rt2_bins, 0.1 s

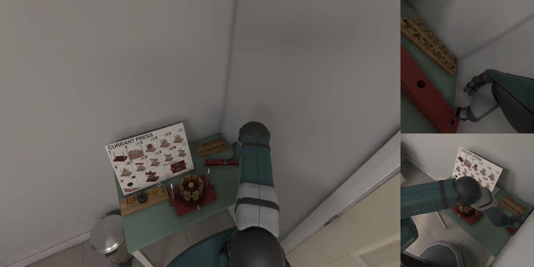R 615 -352 52, 11 -29 -95, 93 -30 21, 41, tips 18 20 124, 21 77 125, 4 77 125. Base. Camera 15 142 1014, 64 -26 -72, -38 -93 0

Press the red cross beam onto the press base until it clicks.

0 128 143 130 139 135 127 140 126 126 128 128 128 128 128 128 128 128 128 128
